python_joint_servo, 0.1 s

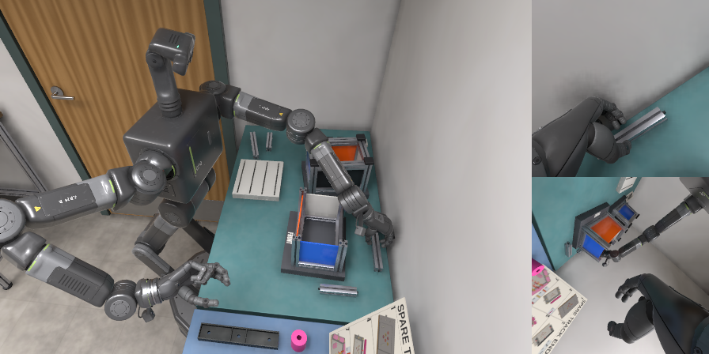R joints 53 126 -94 131 -137 -47 119, 297 -400 1131, 100 -4 0, 4 100 -1, 43, tips 15 17 124, 24 75 125, 6 76 125, -10 40 66, -22 39 59. L joints 83 1 -111 45 61 -54 76, 661 30 899, 2 0 -100, -98 -22 -2, 28, tips 15 -25 124, 24 -69 125, 6 -66 125, -10 -40 66, -22 -39 60. Torso joints 358. Base. Camera 553 -730 1904, -25 66 -70, 94 33 -3
right.servo_j([0.920, 2.195, -1.634, 2.281, -2.385, -0.823, 2.077])
right.gripper.move(0.043)
right.move_thumb(0.015, 0.017, 0.124)
right.move_index(0.024, 0.075, 0.125)
right.move_middle(0.006, 0.076, 0.125)
right.move_ring(-0.010, 0.040, 0.066)
right.move_little(-0.022, 0.039, 0.059)
left.servo_j([1.448, 0.010, -1.936, 0.781, 1.060, -0.936, 1.324])
left.gripper.move(0.028)
left.move_thumb(0.015, -0.025, 0.124)
left.move_index(0.024, -0.069, 0.125)
left.move_middle(0.006, -0.066, 0.125)
left.move_ring(-0.010, -0.040, 0.066)
left.move_little(-0.022, -0.039, 0.060)
torso.move(0.358)
base.move(0.000, 0.000, 0.000)

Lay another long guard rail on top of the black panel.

right.servo_j([0.920, 2.190, -1.630, 2.280, -2.383, -0.817, 2.078])
right.move_little(-0.021, 0.039, 0.059)
left.servo_j([1.412, -0.012, -1.924, 0.699, 1.080, -0.911, 1.264])
left.gripper.move(0.033)
left.move_thumb(0.015, -0.024, 0.124)
left.move_middle(0.007, -0.076, 0.125)
left.move_ring(-0.010, -0.040, 0.065)
left.move_little(-0.021, -0.039, 0.059)
